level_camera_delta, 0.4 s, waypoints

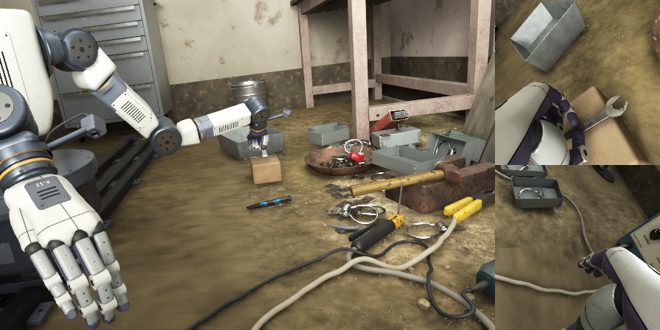R -213 237 378, 0 100 0, 73 0 -68, 96, tips 15 -12 123, 21 106 124, 4 106 125, -13 107 122, -28 104 102. L 19 377 1343, 0 100 0, 6 0 -100, 1, tips 17 -36 107, 18 -59 108, 6 -45 63, -10 -43 56, -22 -42 50. Base. Camera 460, -3 28 96, 99 12 0

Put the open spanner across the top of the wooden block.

R500500500 L500512500499499500499t500499500i500501499m500500500r500500500l501500500
